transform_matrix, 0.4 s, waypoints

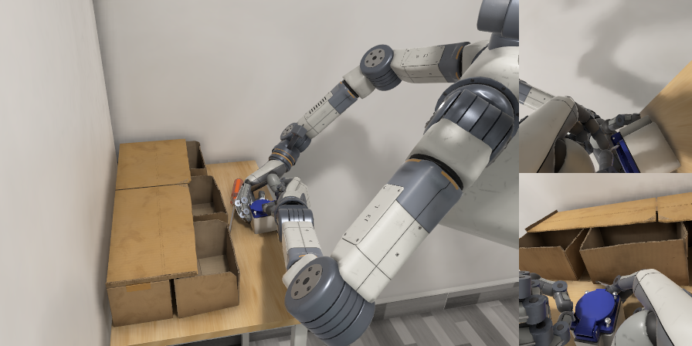R 445 34 25, -49 57 -66, 73 68 3, 57, tips 15 10 125, 24 82 126, 6 82 125, -10 41 59, -22 41 54. L 425 35 70, 89 -28 -36, 29 96 -1, 0, tips 18 -37 107, 19 -52 108, 6 -44 68, -10 -41 61, -21 -40 55. Camera -1 770 620, 46 -74 -49, -84 -54 2
right matrix: -0.467 0.733 -0.494 0.445 0.466 0.679 0.567 0.034 0.751 0.035 -0.659 0.025; gripper: 0.057; thumb: 0.015 0.010 0.125; index: 0.024 0.082 0.126; middle: 0.006 0.082 0.125; ring: -0.010 0.041 0.059; little: -0.022 0.041 0.054
left matrix: -0.349 0.295 0.889 0.425 0.095 0.955 -0.280 0.035 -0.932 -0.013 -0.362 0.070; gripper: 0.000; thumb: 0.018 -0.037 0.107; index: 0.019 -0.052 0.108; middle: 0.006 -0.044 0.068; ring: -0.010 -0.041 0.061; little: -0.021 -0.040 0.055

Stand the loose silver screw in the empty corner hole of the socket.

right matrix: -0.467 0.733 -0.494 0.445 0.466 0.679 0.567 0.034 0.752 0.035 -0.659 0.025; gripper: 0.042; thumb: 0.016 0.016 0.125; index: 0.024 0.078 0.125; middle: 0.006 0.079 0.125; ring: -0.010 0.041 0.060; little: -0.021 0.041 0.054
left matrix: -0.362 0.295 0.884 0.425 0.064 0.954 -0.292 0.037 -0.930 -0.049 -0.365 0.069; thumb: 0.018 -0.040 0.105; index: 0.019 -0.050 0.107; little: -0.021 -0.040 0.056
